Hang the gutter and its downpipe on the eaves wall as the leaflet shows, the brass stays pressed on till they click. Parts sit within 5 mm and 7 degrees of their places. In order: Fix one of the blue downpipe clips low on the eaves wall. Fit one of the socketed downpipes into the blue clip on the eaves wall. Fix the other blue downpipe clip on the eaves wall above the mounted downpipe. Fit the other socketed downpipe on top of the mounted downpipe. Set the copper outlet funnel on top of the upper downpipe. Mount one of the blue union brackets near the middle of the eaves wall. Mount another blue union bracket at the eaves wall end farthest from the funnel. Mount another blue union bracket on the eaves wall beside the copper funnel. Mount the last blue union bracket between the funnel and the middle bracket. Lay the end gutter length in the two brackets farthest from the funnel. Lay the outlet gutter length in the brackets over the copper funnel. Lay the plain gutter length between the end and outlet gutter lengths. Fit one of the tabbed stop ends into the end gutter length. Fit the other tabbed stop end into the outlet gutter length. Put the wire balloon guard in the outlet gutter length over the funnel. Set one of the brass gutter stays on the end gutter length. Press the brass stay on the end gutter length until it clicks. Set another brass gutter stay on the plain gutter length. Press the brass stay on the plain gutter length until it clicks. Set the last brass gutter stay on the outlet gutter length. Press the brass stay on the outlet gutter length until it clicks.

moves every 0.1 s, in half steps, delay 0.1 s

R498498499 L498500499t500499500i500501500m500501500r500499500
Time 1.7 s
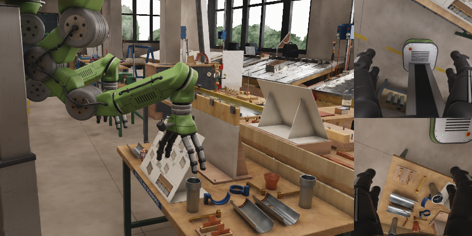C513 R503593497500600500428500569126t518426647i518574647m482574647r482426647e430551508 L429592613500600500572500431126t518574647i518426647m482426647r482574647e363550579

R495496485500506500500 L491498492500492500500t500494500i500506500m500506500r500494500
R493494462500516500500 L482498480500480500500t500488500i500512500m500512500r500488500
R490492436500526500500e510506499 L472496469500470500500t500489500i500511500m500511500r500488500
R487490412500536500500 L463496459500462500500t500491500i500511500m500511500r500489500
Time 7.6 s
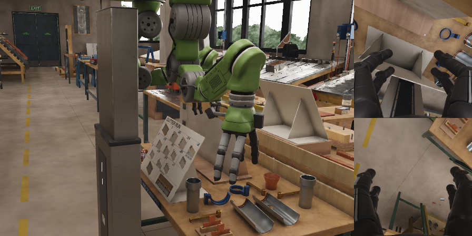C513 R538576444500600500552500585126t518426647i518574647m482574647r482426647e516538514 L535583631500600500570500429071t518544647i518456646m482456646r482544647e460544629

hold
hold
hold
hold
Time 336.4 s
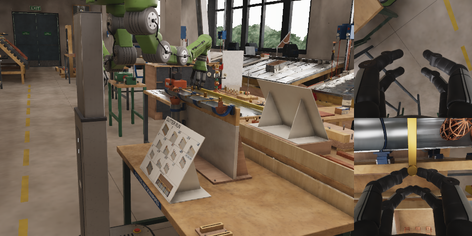C513 R527568739484598493463501593010t519487646i518513646m482505645r482495645e498522679 L374576797500600500402500521033t519524646i518475647m482476647r482524647e411536733

hold
R499496496i501475487m500477486r500524486
hold
hold
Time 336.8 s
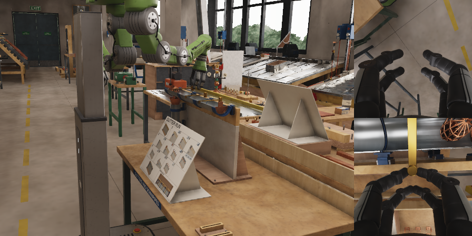C513 R527568739484598493463501593010t519487646i518513646m482505645r482495645e498522679 L374576797500600500402500521033t519524646i518475647m482476647r482524647e411536733

R500498500
R501500502500498500500
R500504500i501475487
R499508496i501475487
R499508496i501475487
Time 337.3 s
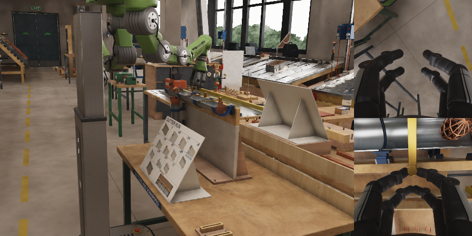C513 R527569740484598492462501593010t519487646i518513646m482505645r482495645e498522680 L375576797500600500402500521033t519524646i518475647m482476647r482524647e411536733

R497508497i501475487
R497508497i501475487
Ri501475487
Ri502475487
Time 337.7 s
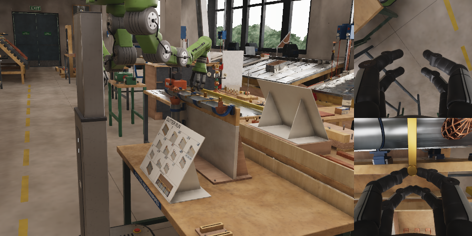C513 R527571740484598492462501593010t519487646i518513646m482505645r482495645e498524679 L375576797500600500402500521033t519524646i518475647m482476647r482524647e411536733

Ri502475487
Ri502475487
Rt500514493i501480490m500481489r500520489
Rt500506498i501492497m500492497r500508497
Rt500499500i500501500m500501500r500499500
Rt500499500r500499500
R499500496t500498500i500501500m500501500r500499500
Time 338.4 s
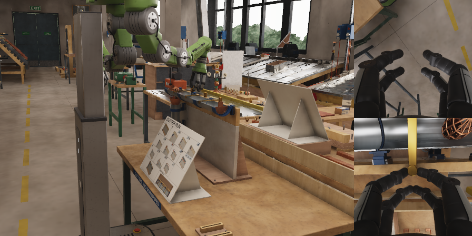C513 R527571740484598492462501593013t519486647i518514646m482506646r482494646e498524679 L374576797500600500402500521033t519524646i518475647m482476647r482524647e411536733

Rt500498500i500502500m500502500r500498500
Rt500495500i500505500m500506500r500494500
Rt500494500i500507500m500512500r500489500
Rt500496500i500505500r500489500
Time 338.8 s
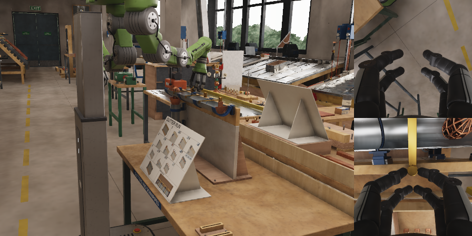C513 R527572740484598492462501593019t519482647i518517646m482509646r482491646e498524679 L375576797500600500402500521033t519524646i518475647m482476647r482524647e411536733

Rt500499500i500501501m500508501
R499496496t500501500
R499486496i500499500
R499476496
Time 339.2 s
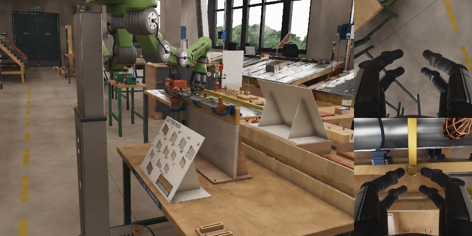C513 R527571740484598492462501593026t519479647i518521647m482519647r482480646e498524679 L374576797500600500402500521033t519524646i518475647m482476647r482524647e411536733

R497470497
R494470493
R494480493
hold
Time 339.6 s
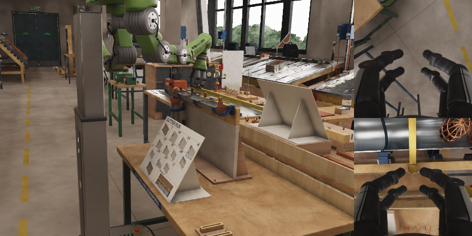C513 R527566739484598493462501593025t519479647i518520646m482520647r482480646e498521679 L375576797500600500402500521033t519524646i518475647m482476647r482524647e411536733

hold
hold
Rt500505500i500496500m500495500r500504500
hold
Rt500505500i500496500m500495500
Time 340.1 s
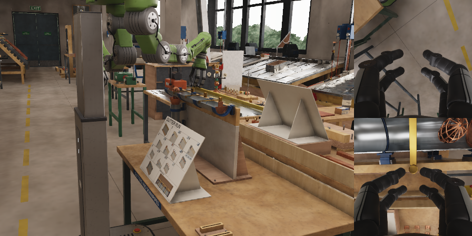C513 R527565739484598492462501593023t519481647i518519646m482519647r482481646e497520679 L375576797500600500402500521033t519524646i518475647m482476647r482524647e411536733

Rt500505500i500496500m500494500r500504500
Rt500505500i500496500m500495500r500504500
Rt500505500i500496500m500494500r500504500
Rt500505500i500496500m500494500r500504500
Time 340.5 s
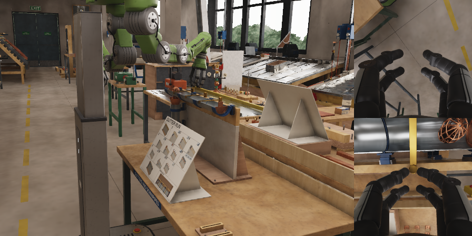C513 R527565739484598492462501593011t519488647i518514646m482512647r482485646e497520679 L374576797500600500402500521033t519524646i518475647m482476647r482524647e411536733

Rt500505500i500496500m500494500r500504500
Rt500505500i500495500m500495499r500504500
Rt500504500i500495500r500504500
R497504497i500495500m500498500r500504500
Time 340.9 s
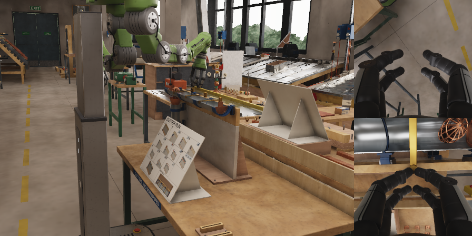C513 R527565739484598492462501593000t519494647i518510646m482506647r482490646e497520679 L375576797500600500402500521033t519524646i518475647m482476647r482524647e411536733

R497516497i500495500r500505500
R497524497t500503499i500497499m500498499r500502499
R496524495t500505497i500494497m500493497r500505497
R494530493t500518491i500477487m500476486r500522487
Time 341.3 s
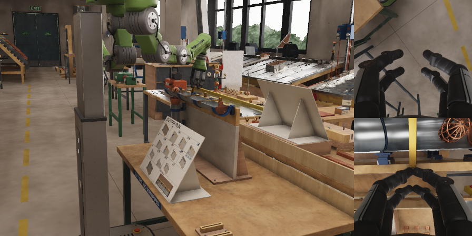C513 R527567740484599493462501593000t519494647i518507647m482506647r482492647e498522679 L374576797500600500402500521033t519524646i518475647m482476647r482524647e411536733

R494536495t500530480i500460470m500460469r500539471
R494536495t500537471i500452456m500453454r500548457
R493536498498500501500t499537472i500453457m500453455r500547458
R494528500t499536473i500453458m500454456
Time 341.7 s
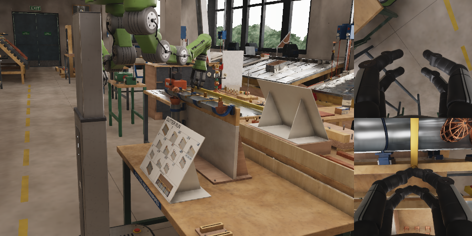C513 R527568739484599493462500593000t519496645i518505645m482503646r482494645e498522680 L374576796500600500402500521033t519524646i518475647m482476647r482524647e411536733

R494516500
R494494502r500546459
R494466502
R498452499t500535473i500453458
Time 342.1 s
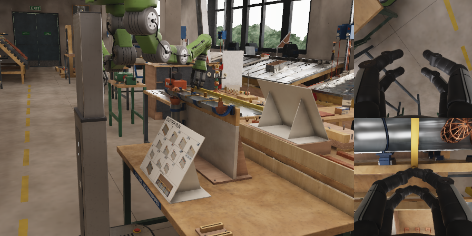C513 R526567739483598492462501592000t518497645i518505645m482503646r482494645e498521680 L374576797500600500402500521033t519524646i518475647m482476647r482524647e411536733

R498468494
hold
hold
hold
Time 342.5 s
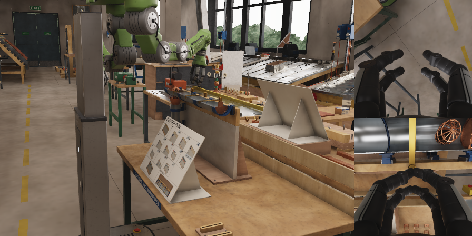C513 R526561740484598492462501592000t518497645i518506645m482503646r482494645e497517680 L374576797500600500402500521033t519524646i518475647m482476647r482524647e411536733

R499498498
R498496499t500532476i500456462m500457460r500543463
R492486500t500520486i500468476m500469475r500531477
R484472503t500489499i500502497m500504496r500497497
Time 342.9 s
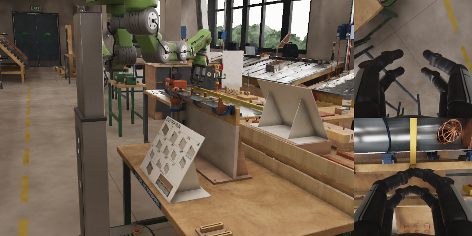C513 R526561740484598492462501593000t518497645i518506645m482503646r482494645e497516680 L375576797500600500402500521033t519524646i518475647m482476647r482524647e411536733

R465464510t500468502i500533502m500535502r500467502
R445462518t500462501i500539503m500540502r500462502
R430462525t500471501m500533502r500468502
R424460531t500488500i500515500r500486500
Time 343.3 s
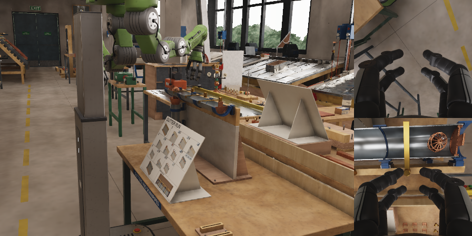C513 R519554743484598492462501593043t518469647i518528647m482528647r482471647e494510681 L375576797500600500402500521033t519524646i518475647m482476647r482524647e411536733

R424458531m500505500
R424458531m500501500
R425458528t500501500i500500499m500499500
R431460527r500501500
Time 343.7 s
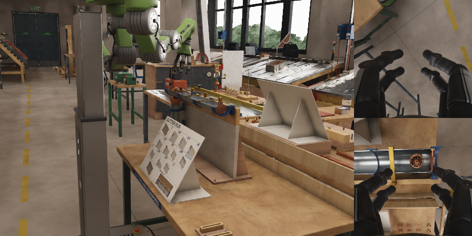C513 R503546750484598492462502593069t518457647i518542647m482543647r482458647e486503685 L374576797500600500402500521033t519524646i518475647m482476647r482524647e411536733

R442466521i500499500
R456476515t500501500
R476488505i500499500m500499500r500501500
R491494498t500501500
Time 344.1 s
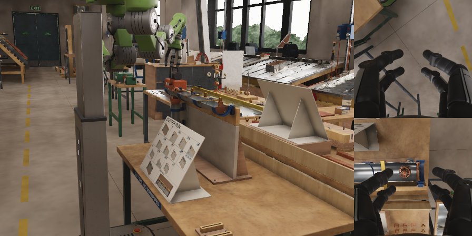C513 R490539756484598492462502593068t518458647i518542647m482542646r482458647e480497689 L374576797500600500402500521033t519524646i518475647m482476647r482524647e411536733

R499498496
hold
hold
hold
